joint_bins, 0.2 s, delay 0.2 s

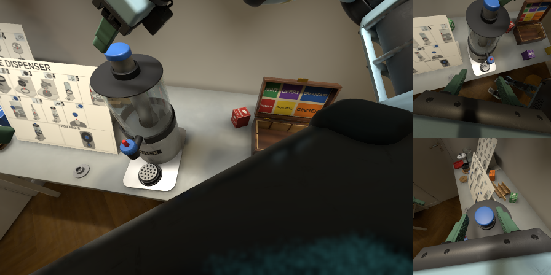R joints 131 39 -82 116 -100 61 43, 508 -40 405, 56 52 -64, 68 -73 0, 62. L joints 125 57 -70 124 -71 78 9, 410 155 382, 25 -48 -84, -89 -46 0, 68. Torso joints 444. Base. Camera 155 -33 544, 49 -27 -83, -48 -88 0

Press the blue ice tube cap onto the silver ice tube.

133 149 138 147 143 135 127 144 128 128 128 128 128 128 128 157 128 128 128 128
